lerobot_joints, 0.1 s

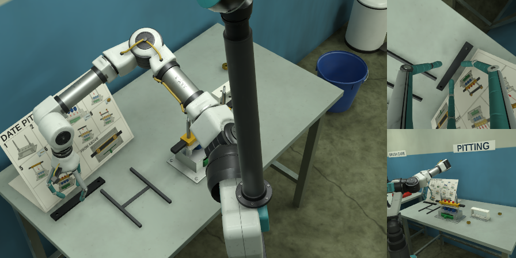R joints -50 126 48 99 -74 73 -101, 539 -274 70, -1 0 -100, 73 -68 0, 57, tips 0 -35 199, 30 18 199, -30 17 200. Torso joints 245. Base. Camera 201 786 1503, -3 -68 -74, -100 4 0
{"j1.pos": -50.3, "j2.pos": 126.1, "j3.pos": 47.6, "j4.pos": 99.1, "j5.pos": -73.8, "j6.pos": 72.5, "j7.pos": -101.1, "grip.pos": 33, "thumb_x.pos": 0.0, "thumb_y.pos": -35.2, "thumb_z.pos": 199.4, "index_x.pos": 30.3, "index_y.pos": 17.5, "index_z.pos": 199.1, "middle_x.pos": -30.4, "middle_y.pos": 17.5, "middle_z.pos": 199.7, "t1.pos": 244.8, "forward.pos": 0.0, "left.pos": 0.0, "turn_left.pos": 0.0}

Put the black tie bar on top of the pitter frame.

{"j1.pos": -53.3, "j2.pos": 125.2, "j3.pos": 44.2, "j4.pos": 97.1, "j5.pos": -75.5, "j6.pos": 68.3, "j7.pos": -102.9, "grip.pos": 33, "thumb_x.pos": 0.0, "thumb_y.pos": -35.3, "thumb_z.pos": 199.3, "index_x.pos": 30.4, "index_y.pos": 17.6, "index_z.pos": 199.1, "middle_x.pos": -30.4, "middle_y.pos": 17.6, "middle_z.pos": 199.7, "t1.pos": 253.1, "forward.pos": -0.1, "left.pos": -0.1, "turn_left.pos": 0.0}
